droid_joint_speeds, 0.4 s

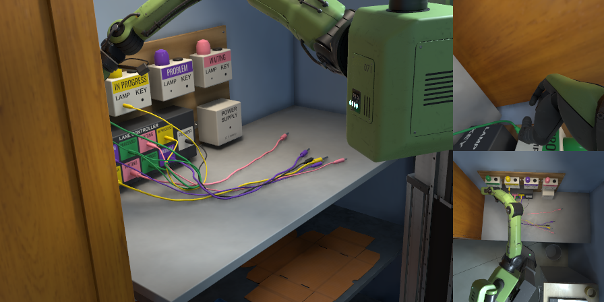R joints -40 127 80 14 84, 603 -501 1081, 32 -36 -88, 81 58 5, 14, tips 17 27 106, 17 68 108, 6 43 75, -10 40 66. Torso joints 708. Base. Camera 587 816 1455, -24 -90 -36, -96 28 -6

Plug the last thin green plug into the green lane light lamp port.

[-0.38, 0.14, -0.39, 0.08, 0.10, 0.85, 0.000, 0.000, 0.000, 0.000, 0.000, 0.000, 0.000, 0.000, 0.000, 0.000, 0.000, 0.000, -0.003, 0.000, 0.000, 0.000]
